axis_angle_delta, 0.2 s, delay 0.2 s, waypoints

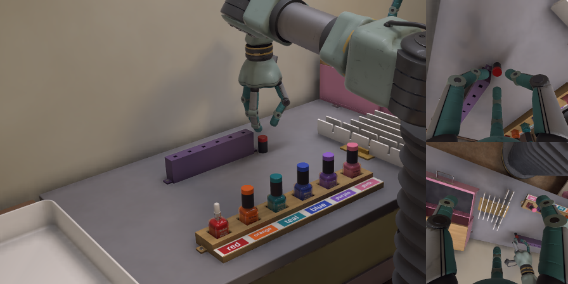R 433 -131 299, 0 0 -100, 0 100 0, 142, tips 0 -82 147, 71 41 147, -71 41 147. L 639 150 73, -1 0 -100, -29 -96 0, 35, tips 0 26 147, 22 -13 147, -22 -13 147. Base. Camera -531 749 616, 85 -34 -41, -40 -91 -6

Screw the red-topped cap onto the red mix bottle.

right position: 0.0 0.0 0.0; rotation: 0.10 -0.96 -0.27 0.1
left position: 0.1 0.1 -1.2; rotation: -0.13 -0.73 -0.67 1.0; gripper: 3.4; index: 0.0 -0.1 0.1; middle: 0.0 0.1 0.0
base: 0.0 0.0 0.0
